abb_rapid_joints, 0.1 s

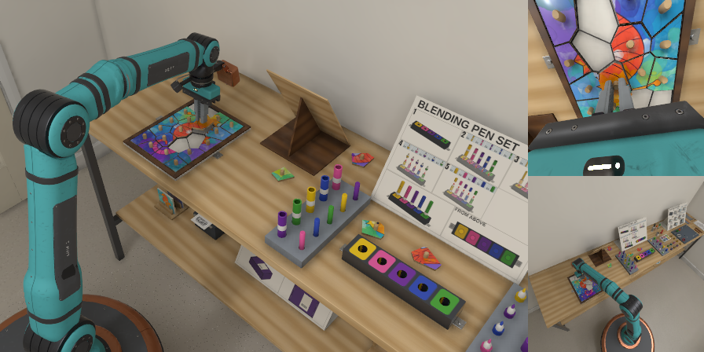R joints -45 13 93 1 80 9, 545 499 48, -10 -7 -99, -58 81 0, 11. Base. Camera 370 -842 1092, 19 69 -69, 96 -27 -1
MoveAbsJ [-45.4,13.3,93.4,1.3,79.9,9.5], vmax, fine, tool0;
g_MoveTo 10.6;
Set_base [0.0,0.0,0.0];

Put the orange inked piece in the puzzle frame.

MoveAbsJ [-45.5,13.3,93.8,1.3,79.5,9.3], vmax, fine, tool0;
g_MoveTo 0.0;
Set_base [-0.1,-0.2,0.0];
